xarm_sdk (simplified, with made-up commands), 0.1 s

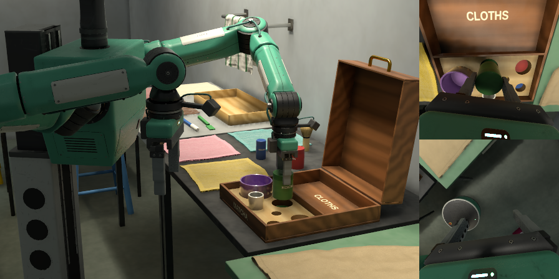R 364 -512 314, 0 0 -100, 0 -100 0, 110. L 565 51 109, 0 -1 -100, 31 -95 1, 57. Base. Camera 620 -1576 732, -15 94 -30, 99 16 -1
right.set_servo_cartesian([364.3, -512.4, 314.3, -179.9, 0.1, 0.0])
right.set_gripper_position(850)
left.set_servo_cartesian([564.9, 51.5, 109.3, 179.4, 0.1, 18.0])
left.set_gripper_position(444)
base.move(0.0, 0.0, 0.0)

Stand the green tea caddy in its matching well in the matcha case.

right.set_servo_cartesian([364.1, -512.6, 314.2, -180.0, 0.1, 0.0])
left.set_servo_cartesian([565.3, 51.9, 103.9, 179.4, 0.0, 18.0])
left.set_gripper_position(423)
